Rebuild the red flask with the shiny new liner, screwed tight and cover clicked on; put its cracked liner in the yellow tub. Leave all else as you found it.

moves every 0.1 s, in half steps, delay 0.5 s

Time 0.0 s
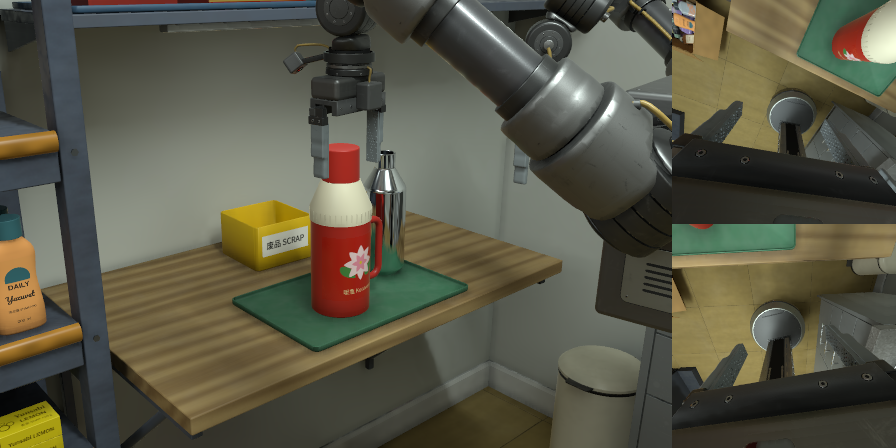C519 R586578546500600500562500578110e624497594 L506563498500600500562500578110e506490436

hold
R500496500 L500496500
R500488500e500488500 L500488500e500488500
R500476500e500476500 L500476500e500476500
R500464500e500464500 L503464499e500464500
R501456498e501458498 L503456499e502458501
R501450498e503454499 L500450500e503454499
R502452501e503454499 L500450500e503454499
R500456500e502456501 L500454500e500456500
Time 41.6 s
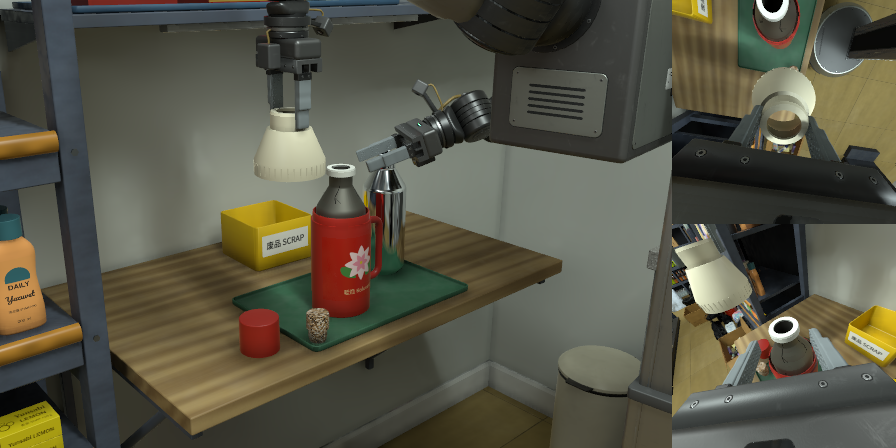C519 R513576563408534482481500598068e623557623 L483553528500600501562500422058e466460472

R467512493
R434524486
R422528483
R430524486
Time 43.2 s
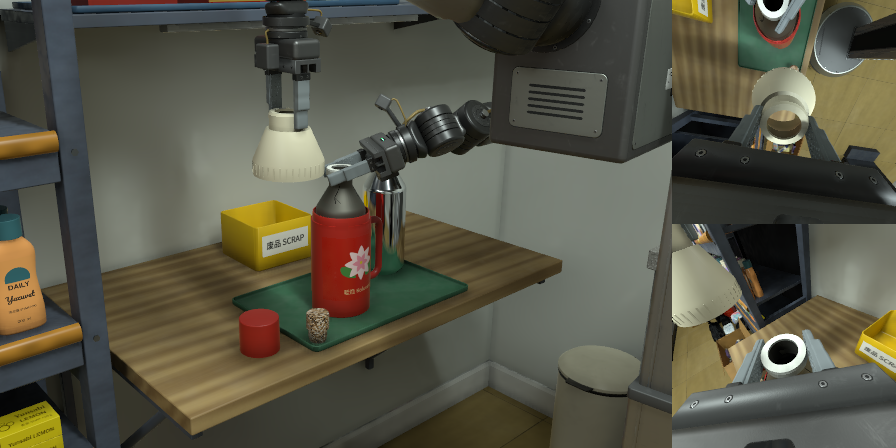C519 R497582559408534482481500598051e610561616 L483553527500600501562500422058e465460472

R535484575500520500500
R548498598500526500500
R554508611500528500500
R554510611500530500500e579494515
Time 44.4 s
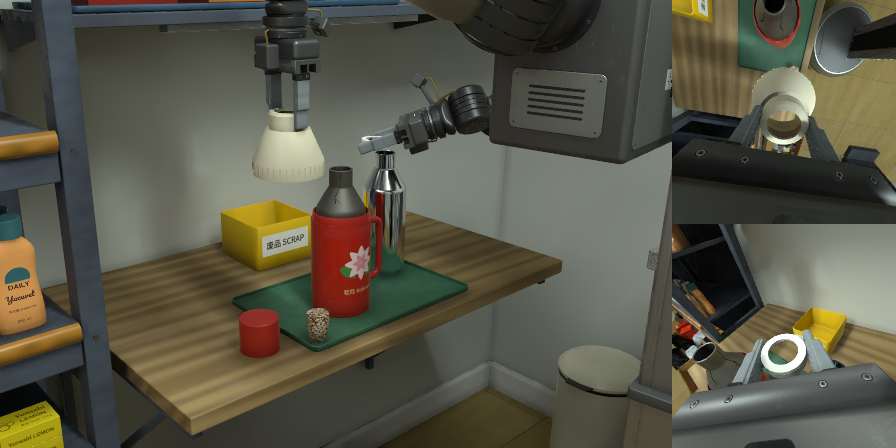C519 R515577597407534514515500599051e634554626 L483553527500600501562500422058e466460472

hold
hold
R503500499
hold
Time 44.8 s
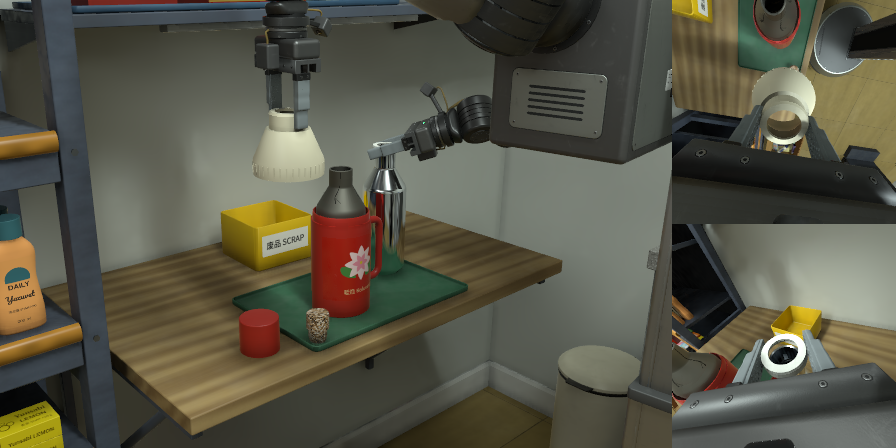C519 R520582607409534522524500597051e640555625 L483553527500600501562500422058e466460472

hold
R500498500
hold
hold
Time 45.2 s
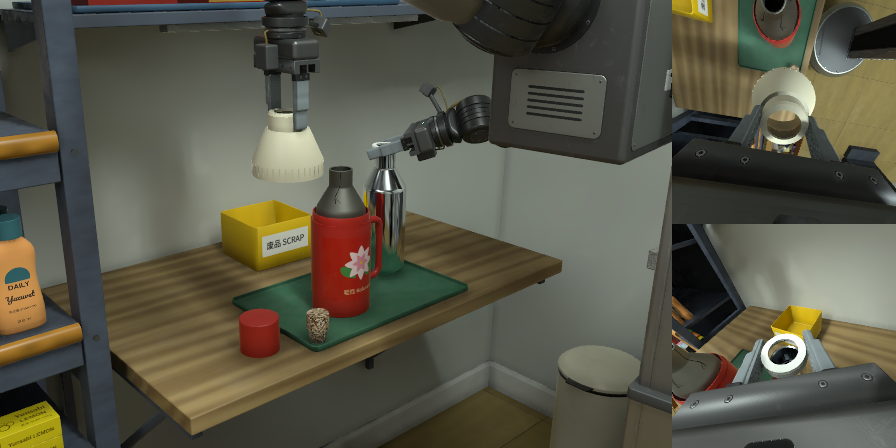C519 R519582607409534522524500597051e640555625 L483553527500600501562500422058e466460472

R502504501
R502508501
R500510500
R498510499
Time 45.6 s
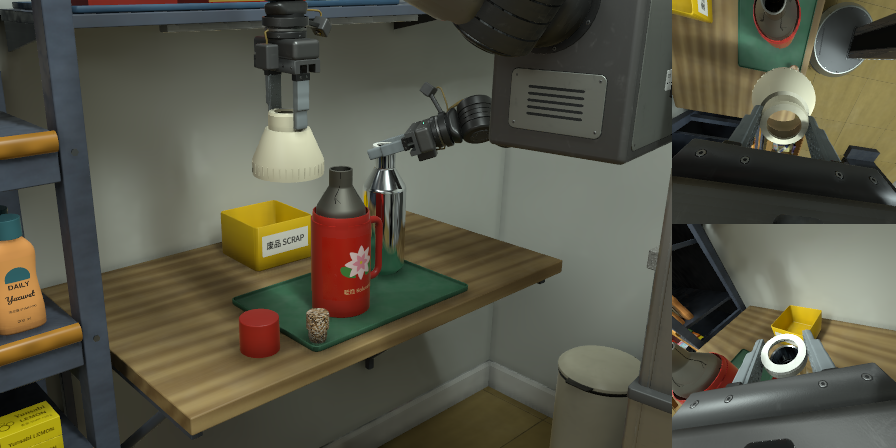C519 R520582607409534522524500597051e641555625 L483553527500600501562500422058e466460472

R498512499
R501510498
R503506499
hold
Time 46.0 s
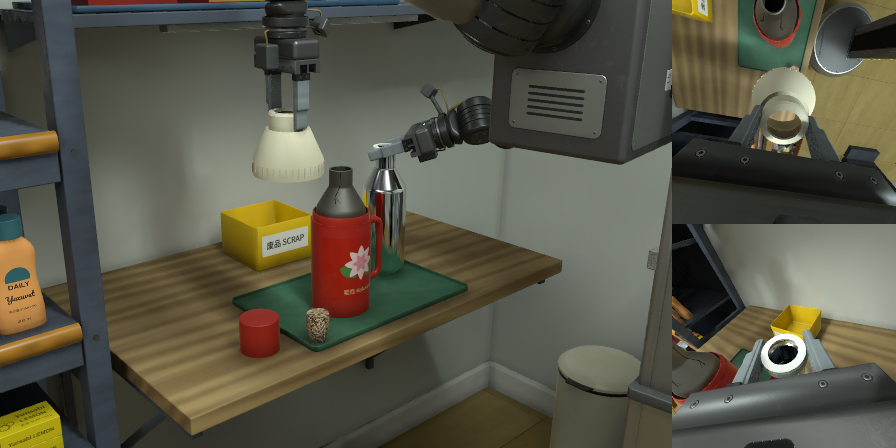C519 R520583607409534522524500597051e641556625 L483553527500600501562500422058e466460472

hold
R500500500
R500500500500500500517
hold
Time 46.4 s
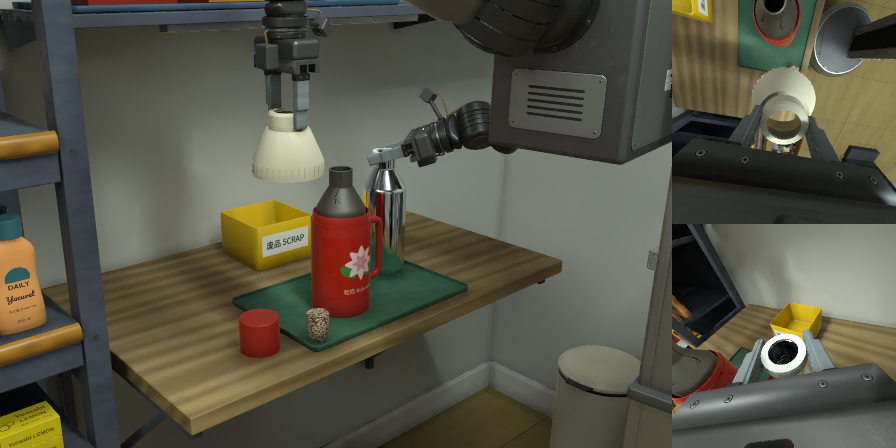C519 R520585607409534522524500597051e641557624 L483553527500600501562500422058e466460472

R500500500
hold
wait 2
R503498499
R522490494
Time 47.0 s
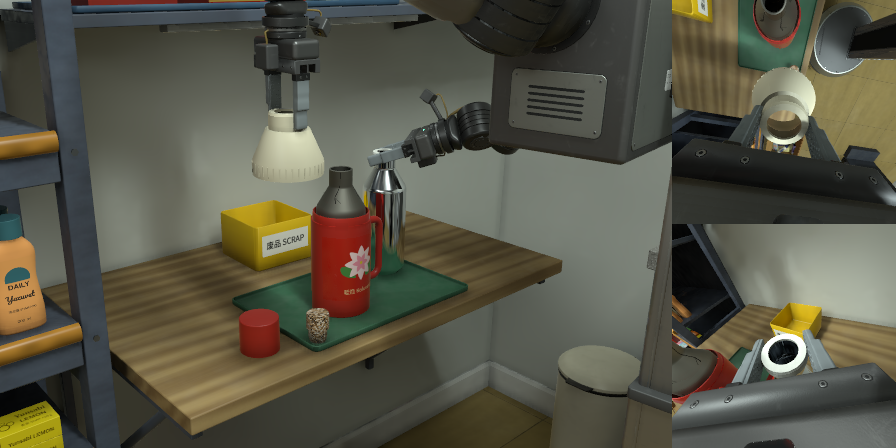C519 R520585607409534522524500597059e641557624 L483553527500600501562500422058e466460472

R545482489
R567476483
R575472478e560482500
R561474461501494503500
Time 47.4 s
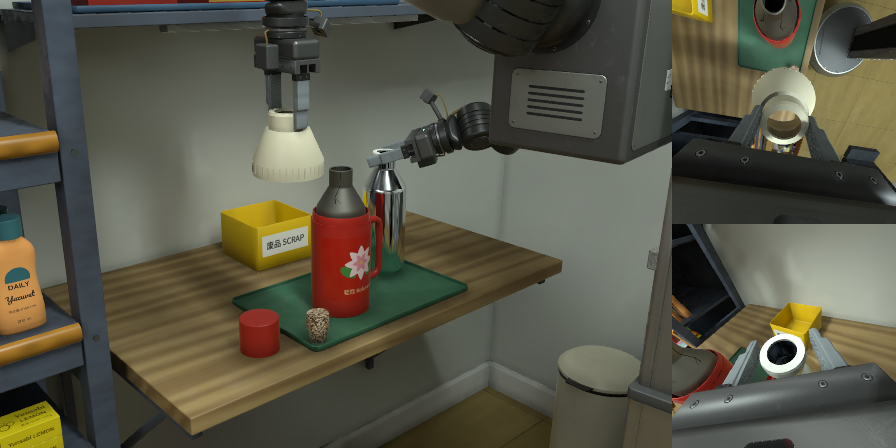C519 R520585607409534522524500597068e641557624 L483553527500600501562500422058e466460472

R535480442501486507500
R494492421501476510500
R461500407502470513500
R443506401502468513500
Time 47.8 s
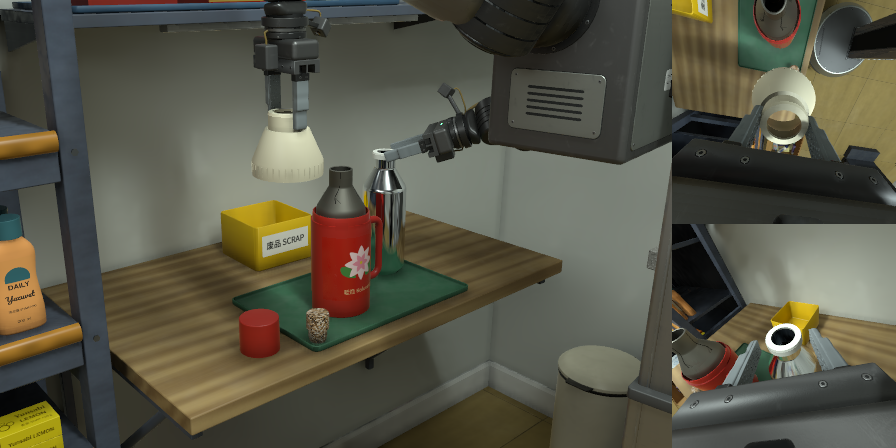C519 R530582604409535522524500597068e648555624 L483553527500600501562500422058e466460472

R443508401499468513500e438532488
R442506403499468513500
R441506409499470511492
R440508431499478506500
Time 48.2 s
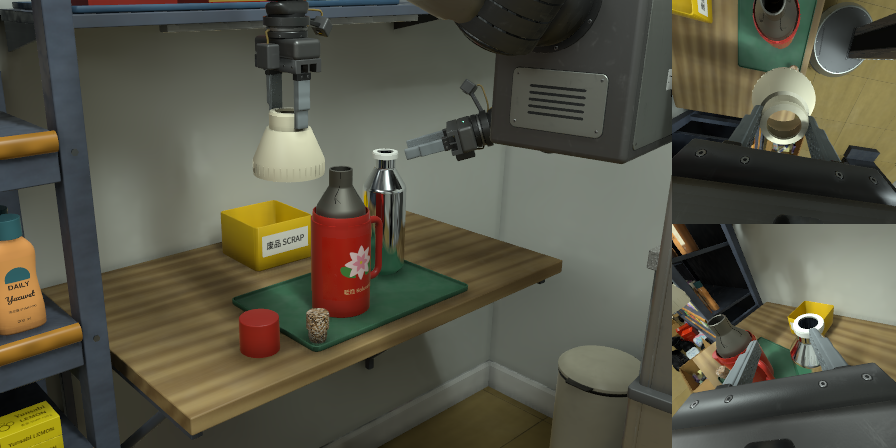C519 R535578591405529511511500599068e655556622 L483553527500600501562500422058e465460472

R442510460500488504500
R462506481
hold
hold
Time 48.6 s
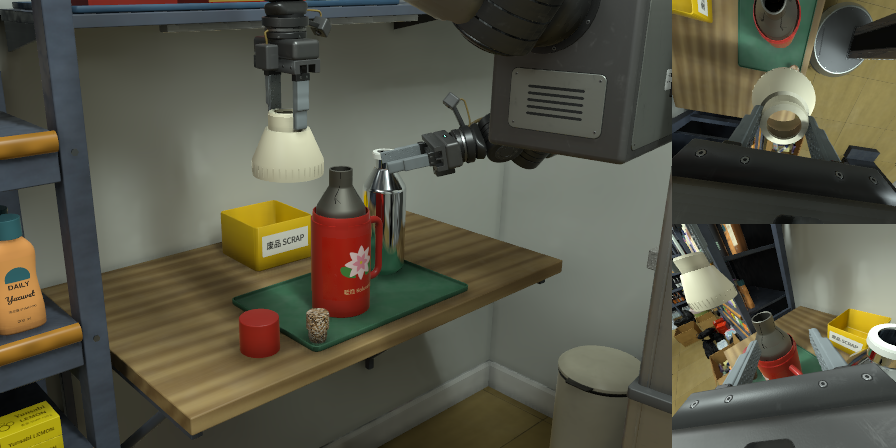C519 R522580570403520489488500599068e642563618 L483553527500600501562500422058e466460472

hold
hold
hold
hold
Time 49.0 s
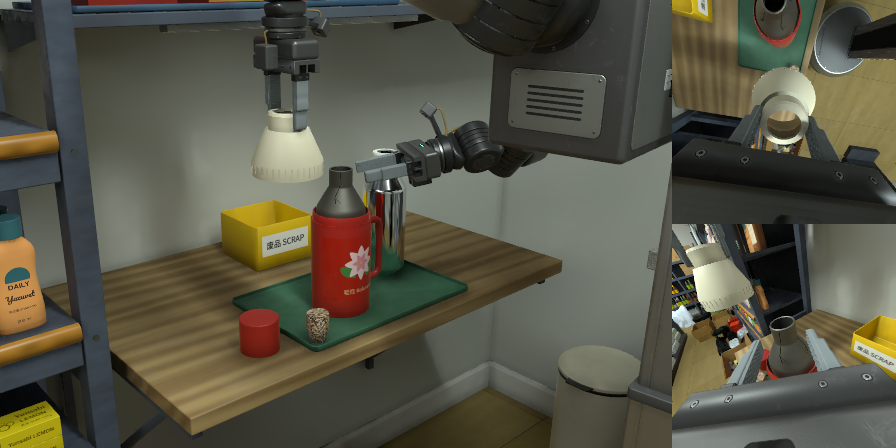C519 R512581562403517481481500598060e630568615 L482553527500600501562500422058e466460472

R472506493
R447510488
R438510488e439506486
R444510489
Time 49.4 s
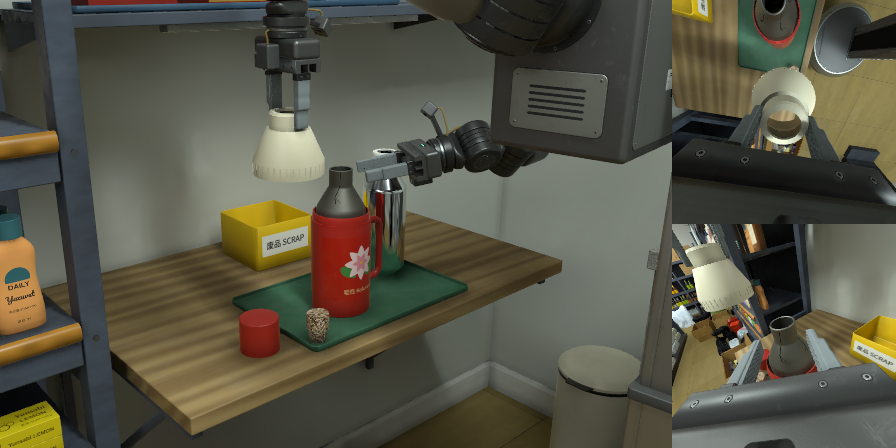C519 R513581562403517481481500598060e630568615 L483553527500600501562500422058e466460472

R465506494
R489502499
hold
R504500500500500500474
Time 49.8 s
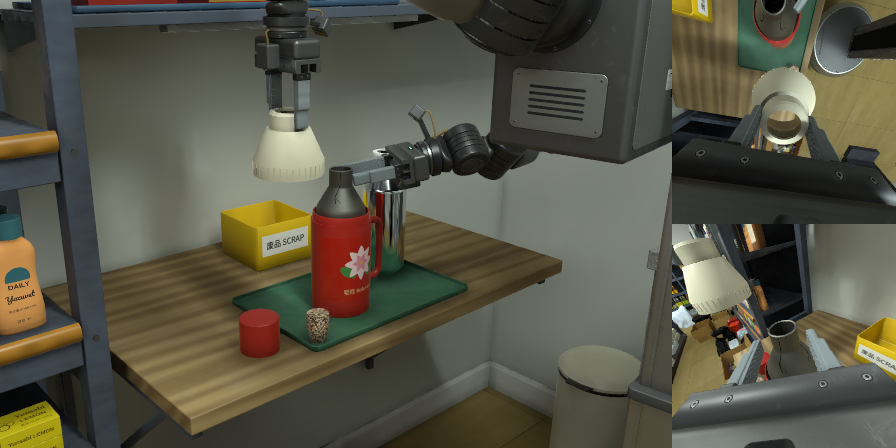C519 R506582561403517481481500598060e625569614 L483553527500600501562500422058e466460472

hold
hold
hold
R500496500
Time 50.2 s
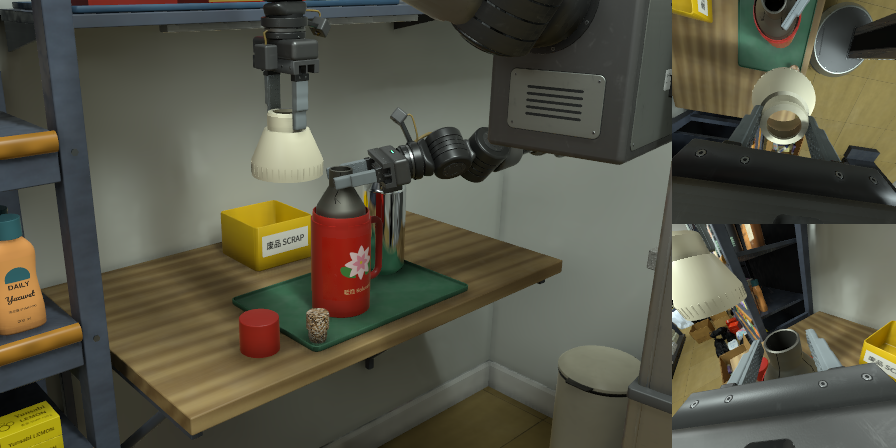C519 R499583560403517481481500598060e618569612 L482553527500600501562500422058e466460472

R500478500
R500452500
R500420500
R501398498e477454533
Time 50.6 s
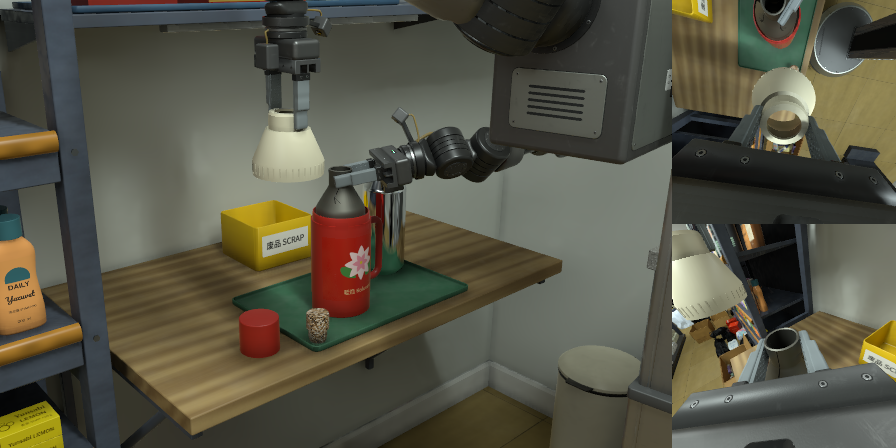C519 R500583560403517481481500598042e618569612 L483553527500600501562500422058e466460472

R501384498e468440540
R500382500e463430541
R500384500e460422542
R500386500e456408542
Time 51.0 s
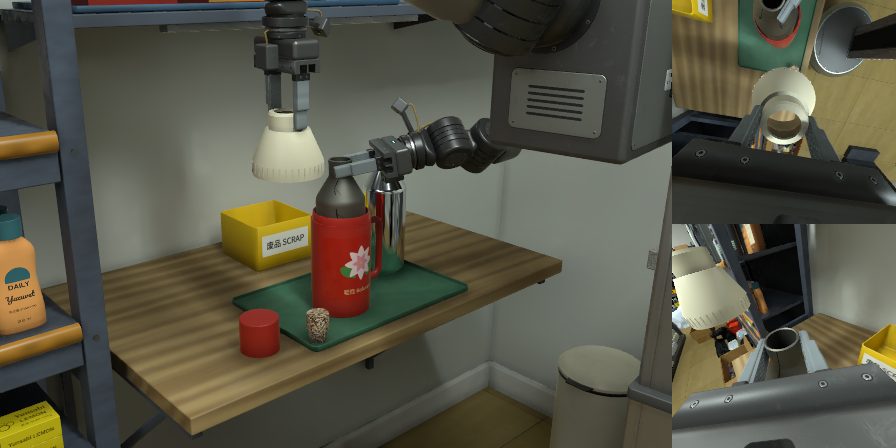C519 R500577560403518481481500598042e617568613 L483553527500600501562500422058e466460472

R500396500
R500416500
R500450500
R501480498
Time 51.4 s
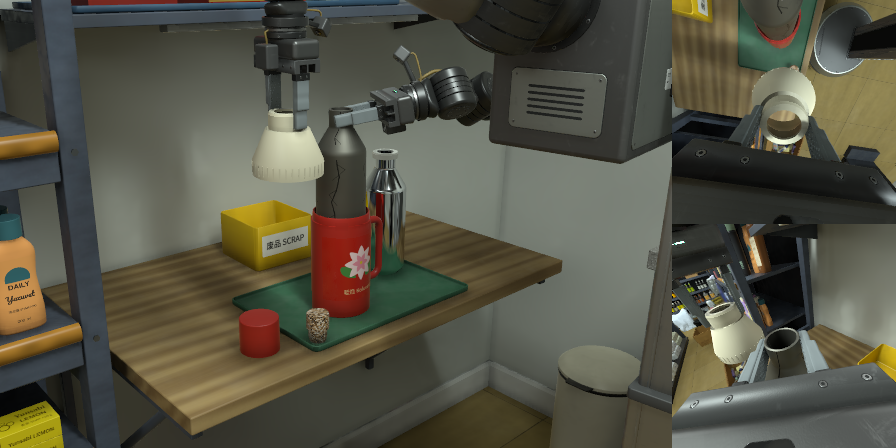C519 R500554560403518481481500598042e611556621 L483553527500600501562500422058e465460472

hold
hold
hold
hold
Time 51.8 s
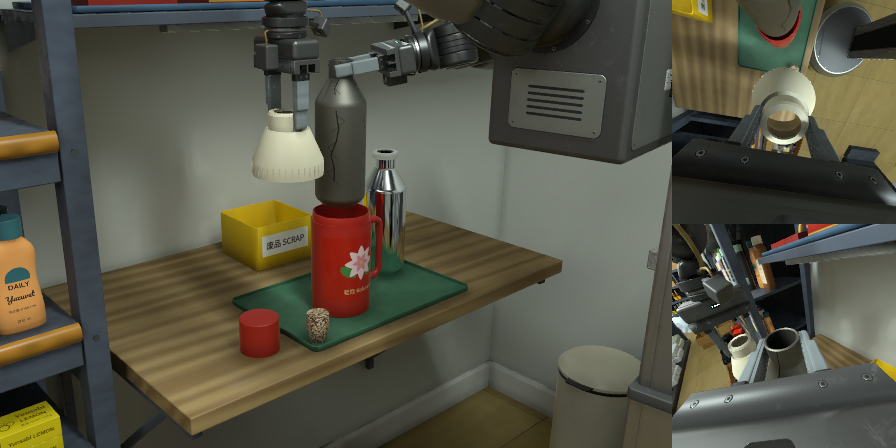C519 R500534560403517481481500598042e603537629 L483553527500600501562500422058e466460472

R499490530500508500500
R499482562500516500500
R498478593500522500500
R494488612500528500500
R480510613499530502500e531510506
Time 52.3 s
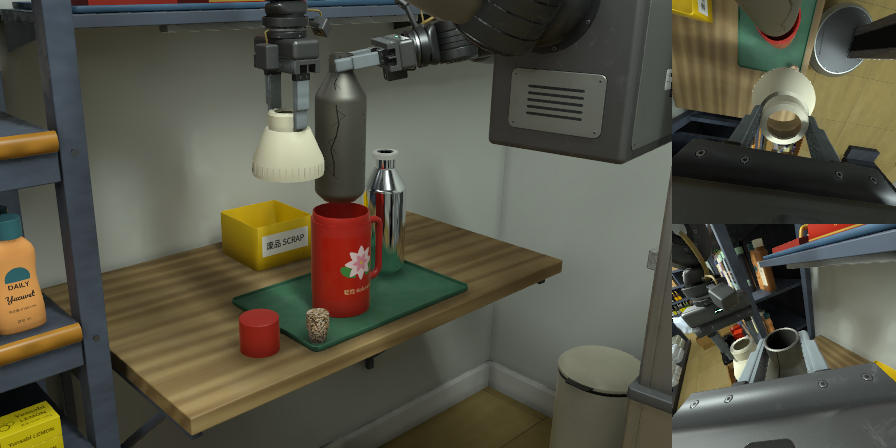C519 R500534560403517481481500598042e602534629 L483553527500600501562500422058e466460472

R463538606499528502500e517536494
R451558587500520500500e502546485
R441568572500512500500e490544481
R433570565500504500500
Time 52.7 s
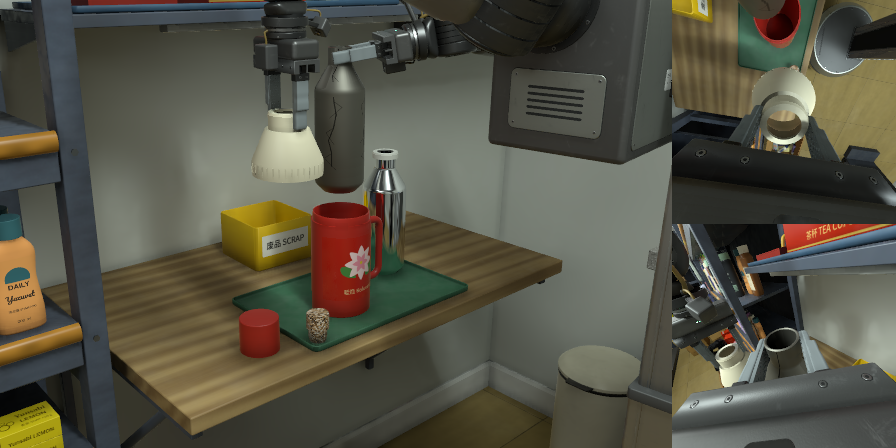C519 R499531571402518491490500600042e606530632 L483553527500600501562500422058e466460472

R430564562500496500500
R432554563500490500500
R435542562501486498500
R442528557501484498500e465482494
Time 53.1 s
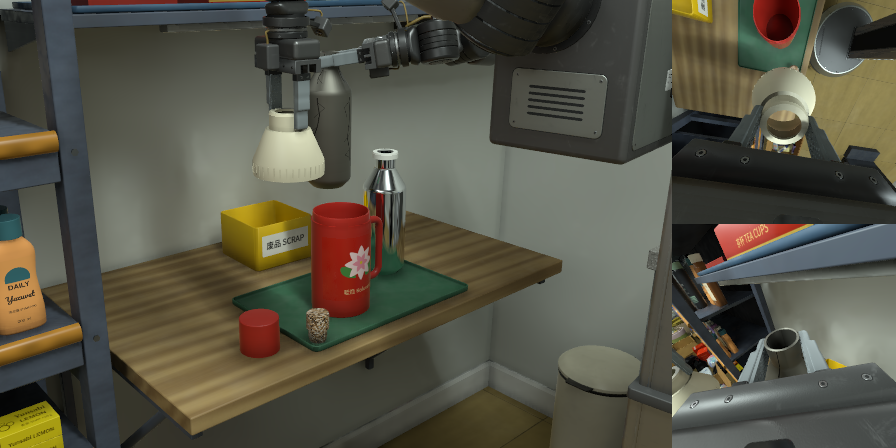C519 R492537594402517509509500600042e610535632 L483553527500600501562500422058e466460472

R449516549500484500500e462478494
R455510546500484500500
R458510545503484499500
R459512544503486499500
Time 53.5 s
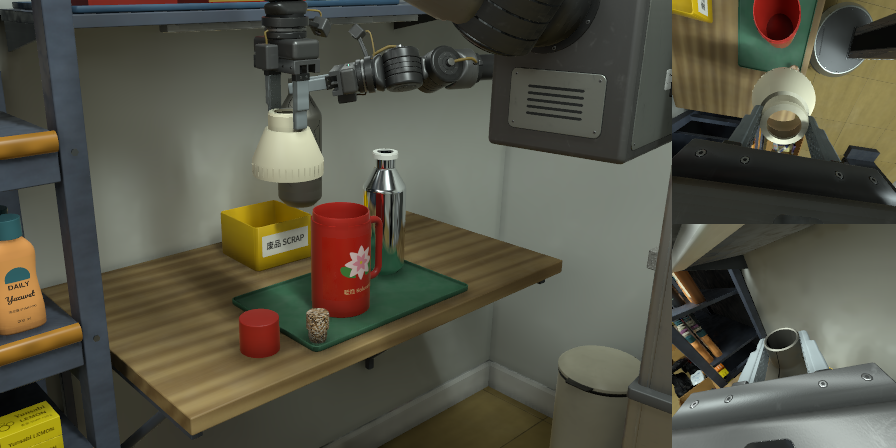C519 R478551608402517507508501600042e606541628 L483553527500600501562500422058e466460472

R467524539500488500500
R481540521
R493556508
R501574498
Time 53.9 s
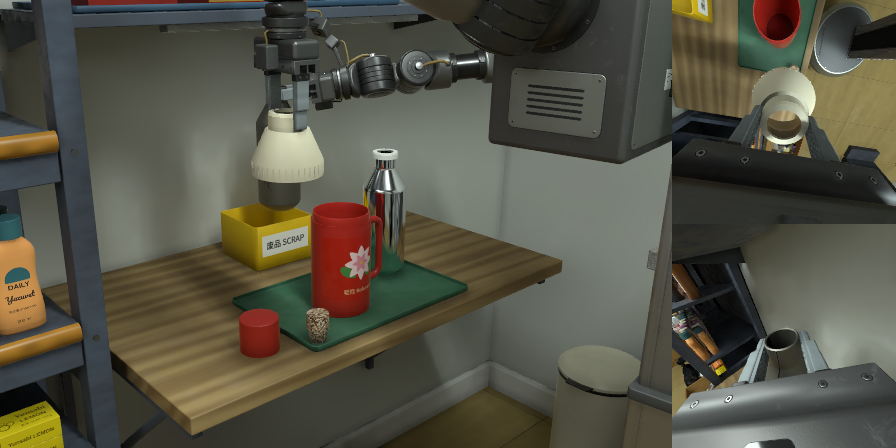C519 R467556619402517496496501600042e598537626 L483553527500600501562500422058e466460472

R502584497
R501580498
R501570498
R500552500501500498500
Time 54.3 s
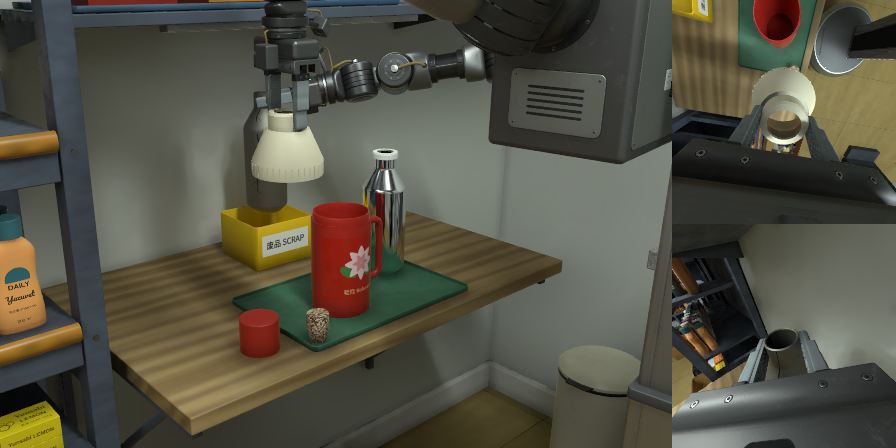C519 R459561627402517488488500599042e589537622 L482553527500600501562500422058e466460472

R501540498
R501518498
hold
hold
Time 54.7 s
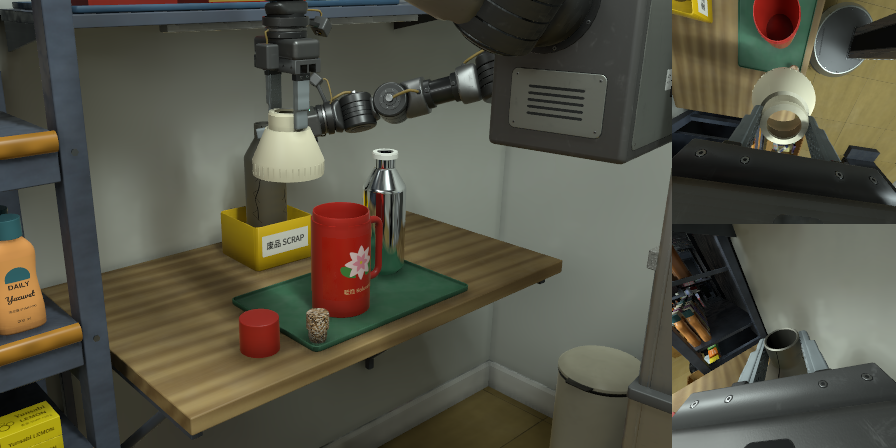C519 R459580627402517488488500599042e584547613 L483553527500600501562500422058e466460472

hold
R500502500498500499518
hold
hold
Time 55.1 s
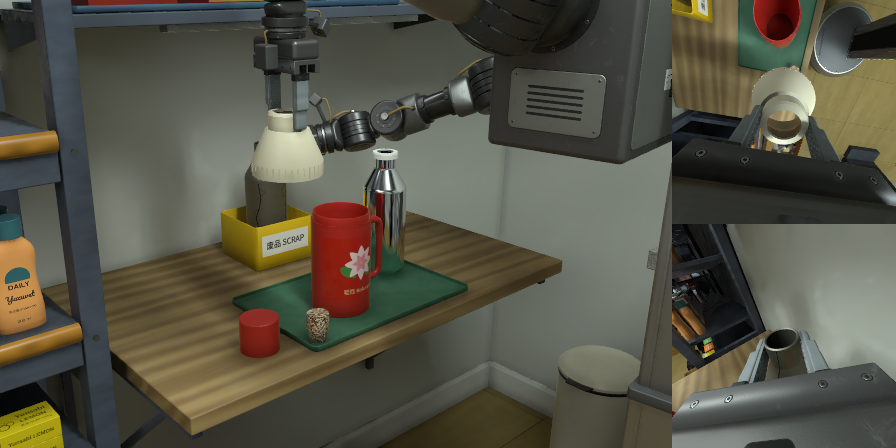C519 R459586627402517488488500599042e582549610 L483553527500600501562500422058e466460472

hold
hold
hold
R504496500
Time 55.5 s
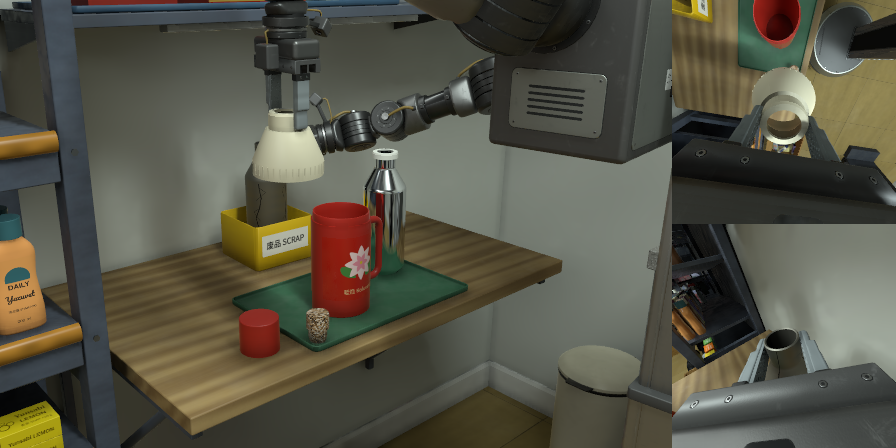C519 R459586627402517488488500599042e582549610 L483553527500600501562500422058e466460472

R520482502
R543466506e563486552
R569452507e592480568
R588446506e610478569
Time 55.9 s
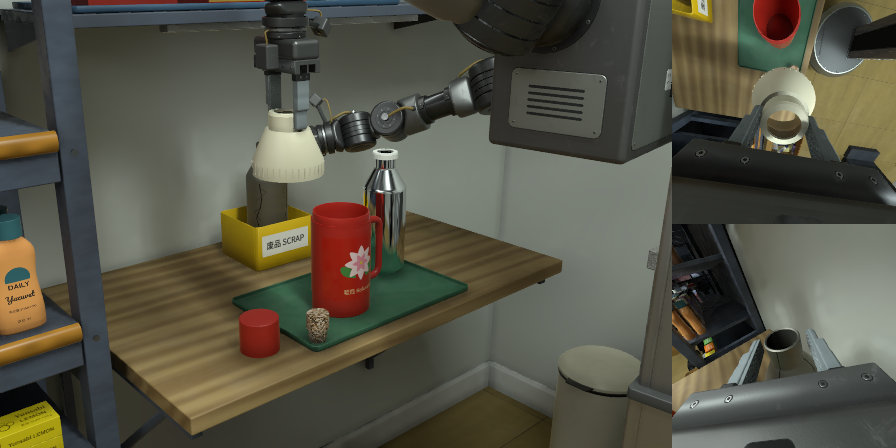C519 R459587627402517488488500599060e582549610 L483553527500600501562500422058e466460472

R600450502500500500500e615482561
R603456496502502501500e617482548
R604462488501502503500
R605468481499504502500
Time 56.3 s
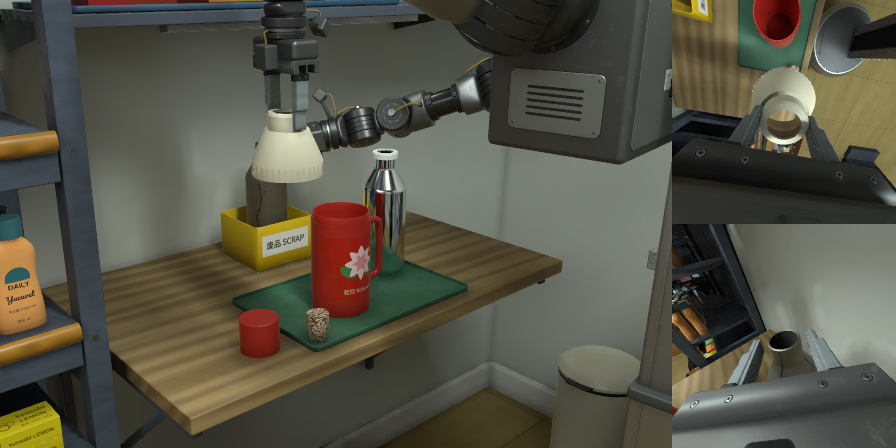C519 R463583628402518488488500599060e588548616 L482553527500600501562500422058e465460472

R603474473499506502500
R604480467500510504500
R603486460501512507500e598500498
R599492455501514507500
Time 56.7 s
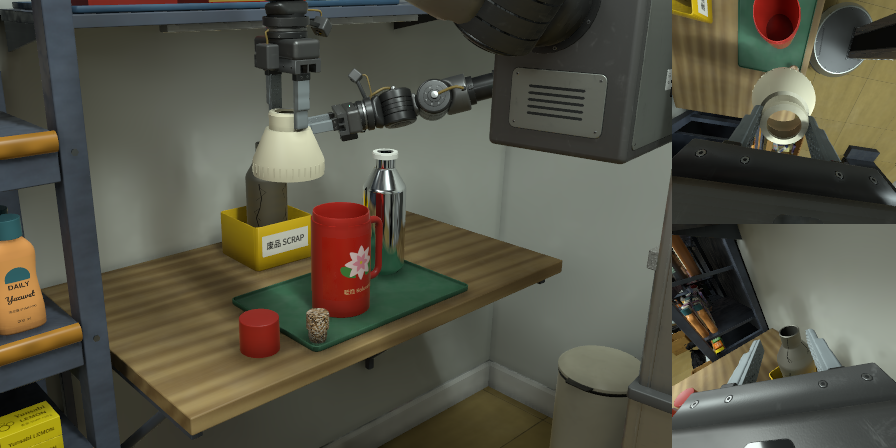C519 R483573628402518490489500599060e612543629 L483553527500600501562500422058e465460472

R596502449501516507500
R592514444501518507500
R585526440501522507500
R576540442501526507500
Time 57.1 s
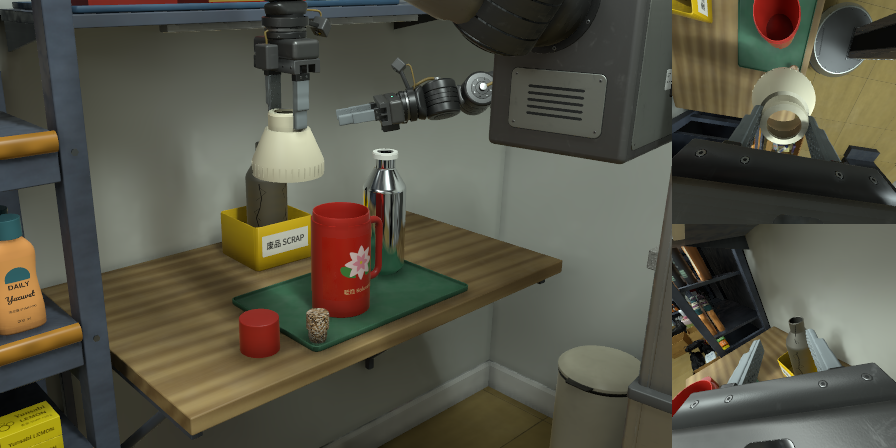C519 R505567623401516495495500600060e635542632 L483553527500600501562500422058e465460472

R564560449502528505500
R549576459502530505490e508600422
R516572477501526503500
R483556493501520503500
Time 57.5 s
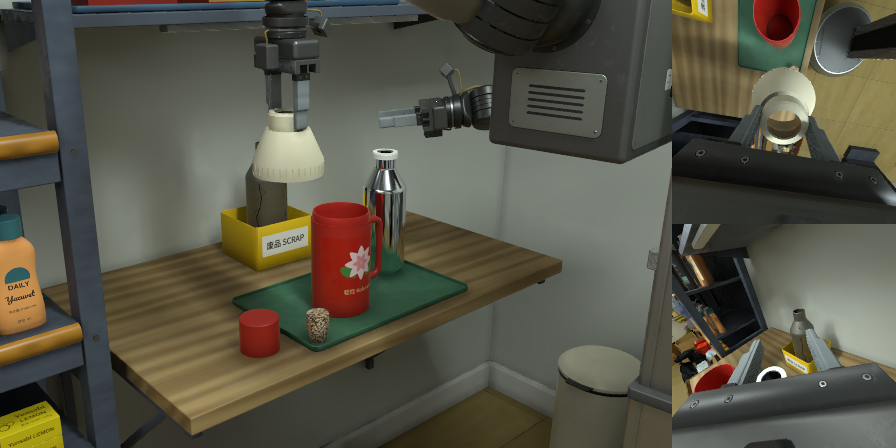C519 R526568613401512506506500600060e653545628 L483553527500600501562500422058e465460472

R478532502
hold
hold
hold
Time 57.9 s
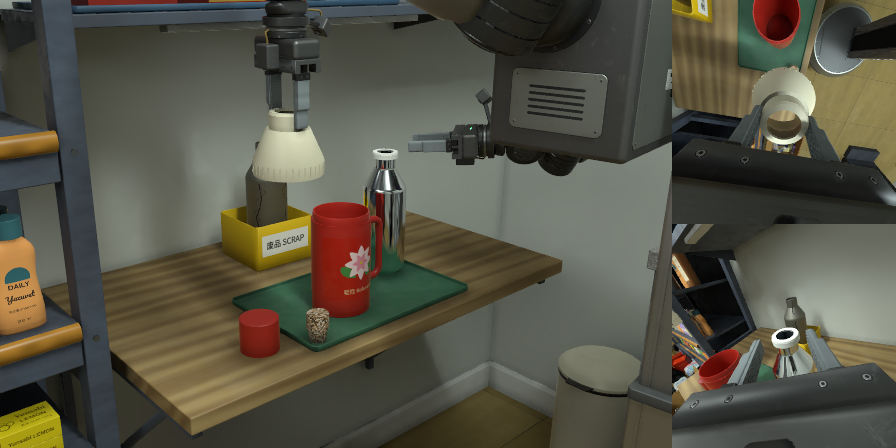C519 R540579602404508525525500597060e660562615 L483553527500600501562500422058e465460472

hold
hold
hold
R498500499
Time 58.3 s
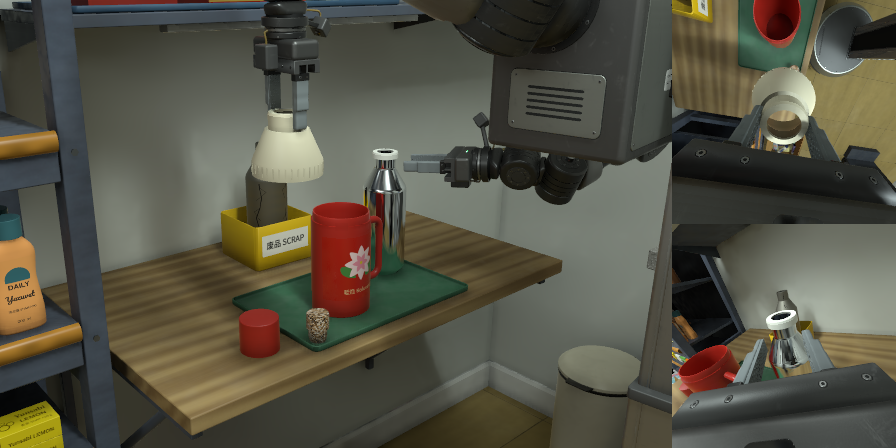C519 R537586601406507534534500594050e656571609 L482553527500600501562500422058e466460472

hold
R488500505
R464502514
R444506521501502498500
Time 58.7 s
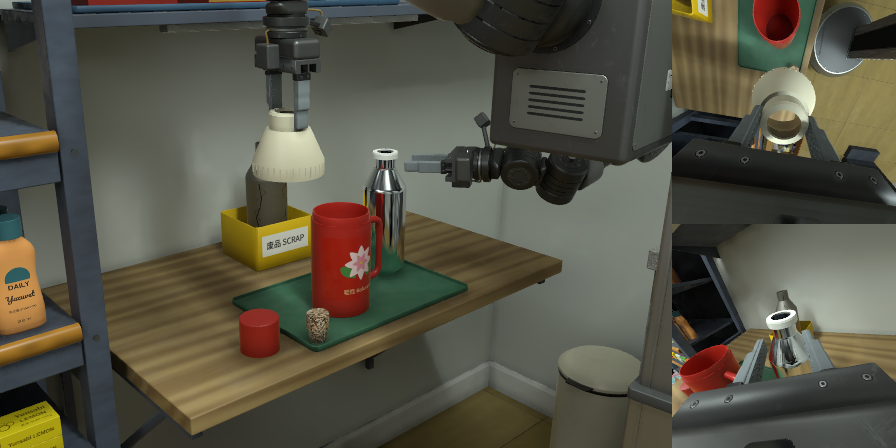C519 R538586601406507534534500594050e656571608 L483553527500600501562500422058e466460472

R436508523
R437506522
R445504520e453498510
R463502513
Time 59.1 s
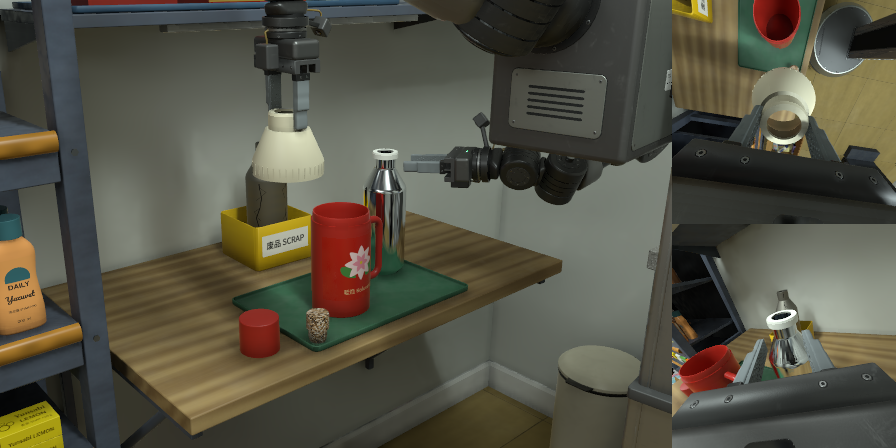C519 R537586601406507534534500594050e655571609 L483553527500600501562500422058e466460472

R484498507
R497496501
hold
hold
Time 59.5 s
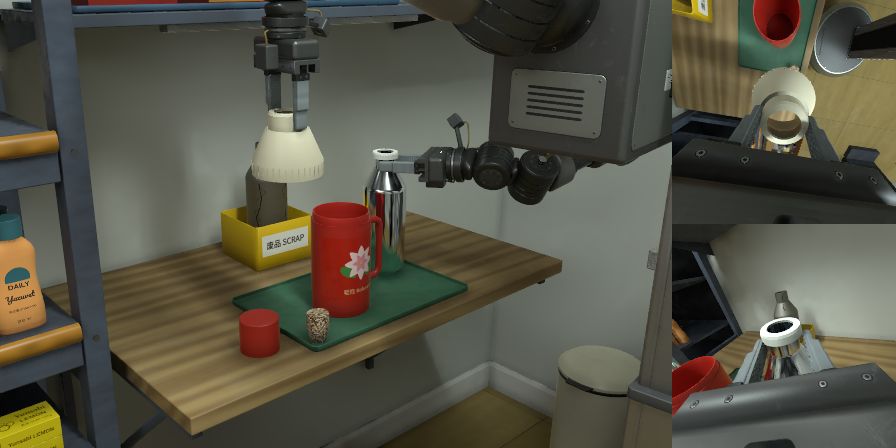C519 R524588606406507535535500594050e645573609 L482553527500600501562500422058e466460472

R500500500500500500485
hold
hold
hold
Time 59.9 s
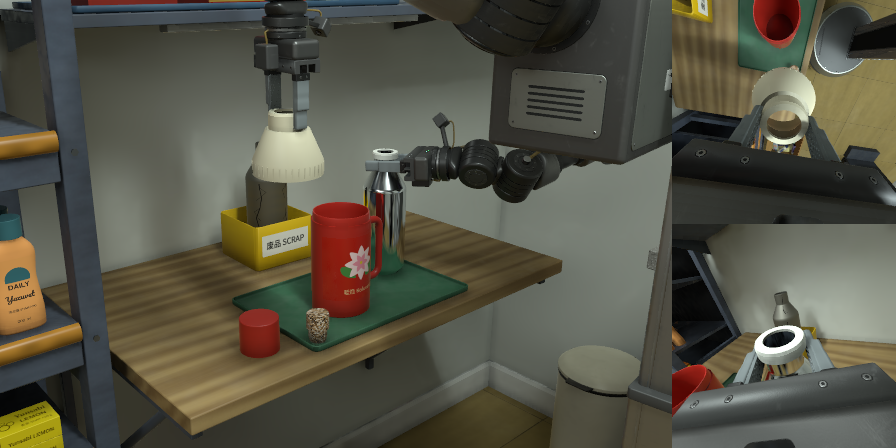C519 R519588608406507535535500594050e640572610 L483553527500600501562500422058e466460472

R500496500
R500478500500500500492
R500452500
R500424500
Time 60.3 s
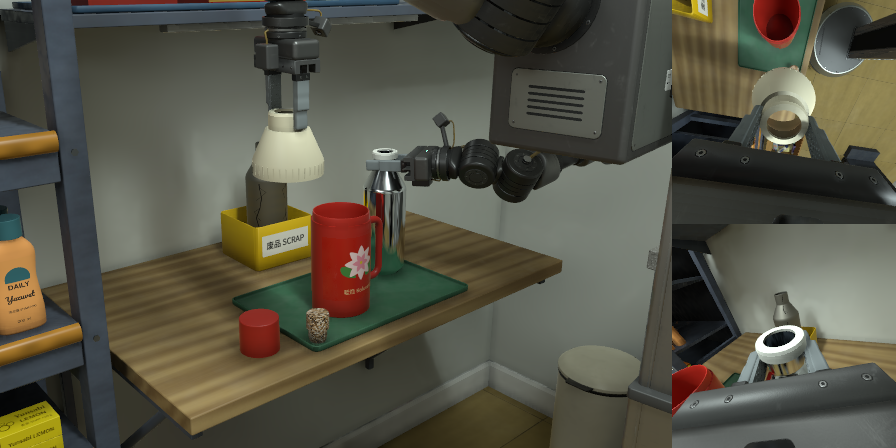C519 R519587608406507535535500594042e640572610 L483553527500600501562500422058e466460472

R501402498
R501388498e490464534
R499386497e484460537
R498386499e479458537
R497386494499498502500
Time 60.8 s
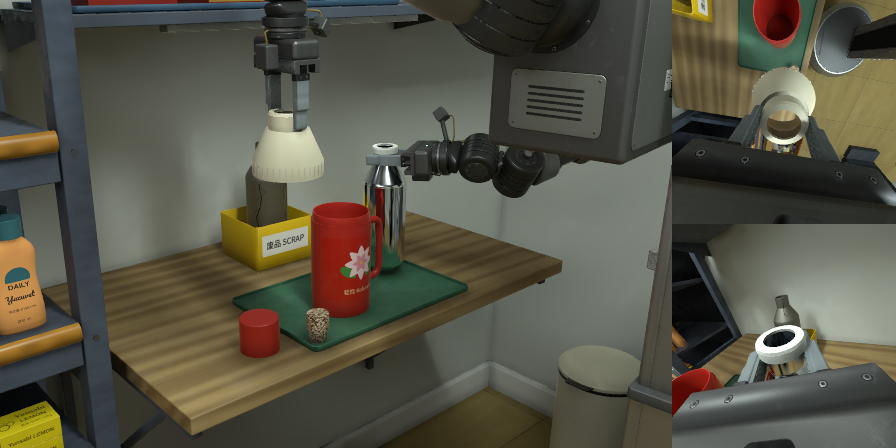C519 R519583608406508535535500594042e640571612 L483553527500600501562500422058e466460472

R487392474499492502500
R475406451501484503500
R461434423502474501500
R452464402500468500500e440448525
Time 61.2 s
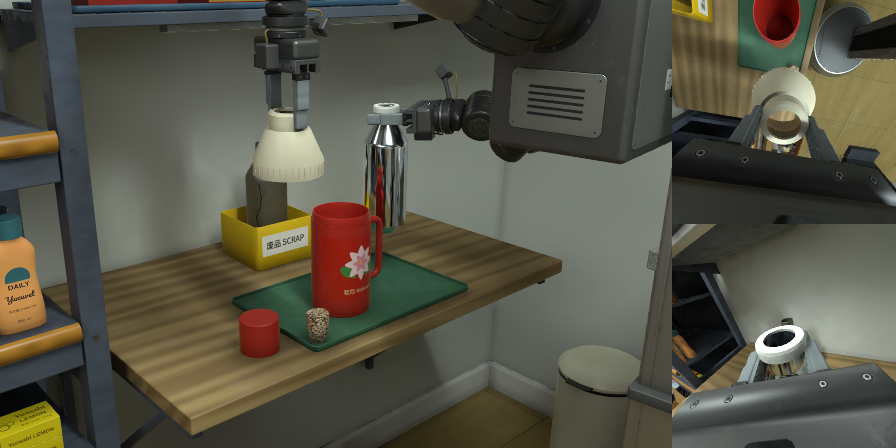C519 R519562608406508535535499594042e638564618 L483553527500600501562500422058e466460472

R448486392500466500500e435462514
R448500390502464501500e433470505
R449504388503462499500e431474500
R452504390501464498500e430476494
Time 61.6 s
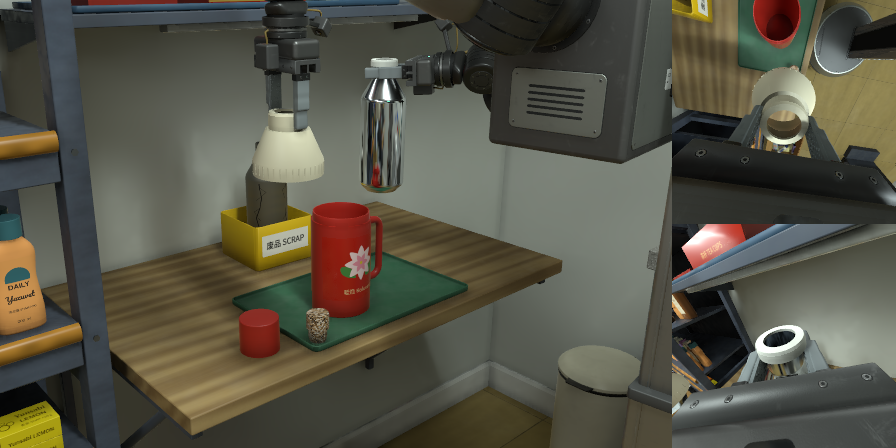C519 R517540603405507529529500596042e631555625 L483553527500600501562500422058e465460472

R459504403501468498500e436478491
R465504420500474500500e446482490
R480504454500484500500
hold
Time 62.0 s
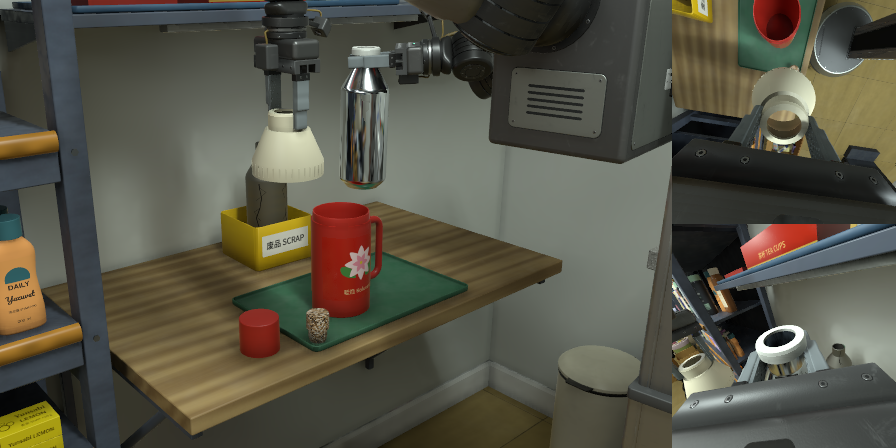C519 R506535582400506506506500600042e617547628 L483553527500600501562500422058e466460472

hold
hold
hold
R501522498
